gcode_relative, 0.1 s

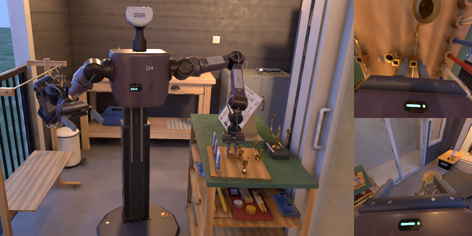R 492 -266 324, 77 54 -34, 58 -81 3, 110. L 280 448 28, 0 1 -100, -31 -95 -1, 25. Base. Camera 1600 -259 725, -90 27 -33, 28 96 4

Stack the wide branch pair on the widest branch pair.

T2 G91 G1 X0.0 Y0.0 Z0.0 A0.0 B0.0 C0.0 S0.0
